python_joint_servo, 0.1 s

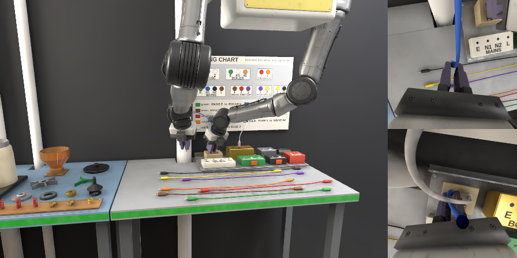R joints 0 -8 -51 68 -26 -51 43, 321 117 65, 46 16 -87, 33 -94 0, 11. L joints -42 9 1 113 19 -45 -24, 191 256 121, 44 -16 -88, -35 -94 0, 11. Torso joints 664. Base. Camera -770 379 368, 97 -16 -19, -16 -99 0
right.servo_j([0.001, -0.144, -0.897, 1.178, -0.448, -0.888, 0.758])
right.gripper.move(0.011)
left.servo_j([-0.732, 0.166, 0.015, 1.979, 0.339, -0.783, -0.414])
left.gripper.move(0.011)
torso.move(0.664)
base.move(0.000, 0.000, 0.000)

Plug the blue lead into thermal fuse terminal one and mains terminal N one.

right.servo_j([0.004, -0.148, -0.895, 1.174, -0.438, -0.903, 0.748])
right.gripper.move(0.026)
left.servo_j([-0.734, 0.166, 0.015, 1.981, 0.339, -0.784, -0.413])
left.gripper.move(0.000)
